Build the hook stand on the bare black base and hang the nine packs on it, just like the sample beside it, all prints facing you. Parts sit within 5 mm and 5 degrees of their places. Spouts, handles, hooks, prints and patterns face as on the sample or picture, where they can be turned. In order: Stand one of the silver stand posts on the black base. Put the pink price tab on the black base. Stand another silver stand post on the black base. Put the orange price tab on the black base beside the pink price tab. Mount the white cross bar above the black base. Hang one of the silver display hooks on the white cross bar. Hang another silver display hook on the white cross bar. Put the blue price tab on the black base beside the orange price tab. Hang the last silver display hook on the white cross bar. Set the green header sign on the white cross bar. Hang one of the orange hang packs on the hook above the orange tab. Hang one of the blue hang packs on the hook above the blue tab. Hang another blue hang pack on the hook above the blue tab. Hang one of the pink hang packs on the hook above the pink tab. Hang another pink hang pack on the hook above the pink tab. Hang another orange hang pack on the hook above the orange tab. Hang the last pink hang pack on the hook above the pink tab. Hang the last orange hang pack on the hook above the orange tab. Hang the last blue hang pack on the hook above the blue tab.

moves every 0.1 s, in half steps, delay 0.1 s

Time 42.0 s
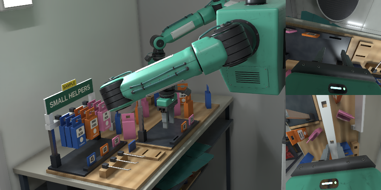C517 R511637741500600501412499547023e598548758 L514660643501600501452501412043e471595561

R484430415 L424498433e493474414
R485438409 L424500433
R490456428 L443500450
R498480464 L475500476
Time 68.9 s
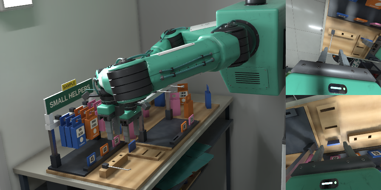C517 R476662622500600501454501411066e530577693 L462640576500600500546499589038e487564489

hold
hold
hold
hold
L505498504
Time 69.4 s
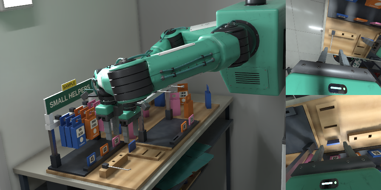C517 R475662622500600501454501411066e529576692 L461640576501600501547499588038e487564488

hold
hold
hold
R504520502
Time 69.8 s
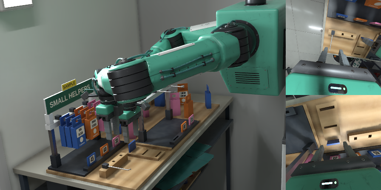C517 R475662622499600501454501411066e529576693 L462640576501600501547499588038e487564489

R504542502
R504548502 L504498502
R501536503
R504520502
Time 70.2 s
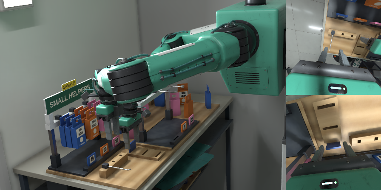C517 R475670622500600501454501411066e530581691 L462640576501600501547499588038e487565489

hold
hold
R502496501500500500480
hold
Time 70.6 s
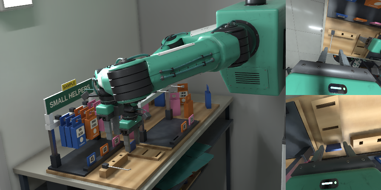C517 R476672622500600501454501411065e530583691 L462640577501600501547499588038e487565489

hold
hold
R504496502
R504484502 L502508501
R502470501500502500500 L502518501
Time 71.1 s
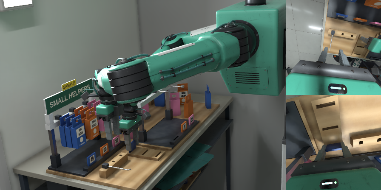C517 R476671622500600501454501411049e530582691 L462640577501600501547499588038e487565489

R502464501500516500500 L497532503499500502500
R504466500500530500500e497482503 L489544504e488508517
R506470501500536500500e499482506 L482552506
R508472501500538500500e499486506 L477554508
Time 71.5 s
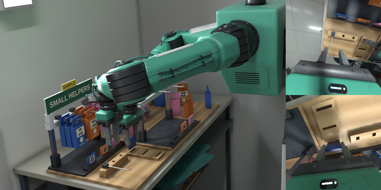C517 R476664622500600501441501419050e530578693 L460648577500600500547500588038e485567492

R508472501500538500500e502488510 L476552511499502502500
R510472502500538500500e502488510 L474544510
R514474502500538500500e502488510 L476534509
R516474503500538500500 L482524507
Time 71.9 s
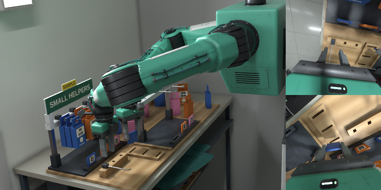C517 R477660622500600501423500436049e530576694 L455658579500600500548500588038e482570496

R518476503500538500500 L491512505
R520478504500538500500
R524480504500538500500
R526484505500538500500
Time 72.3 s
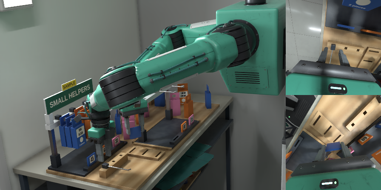C517 R480655623499600501408500461049e531573698 L452662580500600500548500588038e480571498

R527488503500538500500
R527488503498538499500e503492512
R529490504498538499500 L502498501
R528492506500538500500
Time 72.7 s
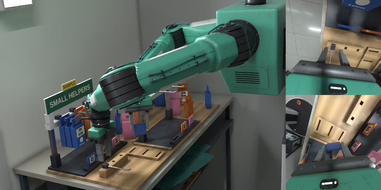C517 R486652624499600500400499492049e532571702 L452662580499600500548500588038e480571498

R528494506500536500500
R528494506500536500500
R528494506501538498500
R529492504501538498500
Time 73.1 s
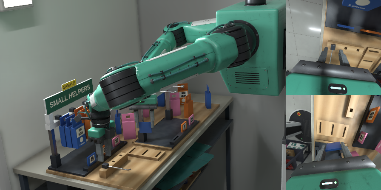C517 R491651625499600500401499516049e534571705 L452662580499600500548500588038e480571498

R531492504500538500500
R530494506500538500500
R529494508500538500500
R527494507500538500500e506498511
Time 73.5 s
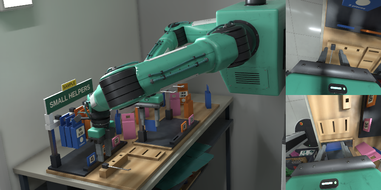C517 R497650626499600500412499547049e536572709 L452662580499600500548500588038e480571498

R527498507500538500500e506498511
R526502511500538500500
R525506513500538500500
R525508513500538500500
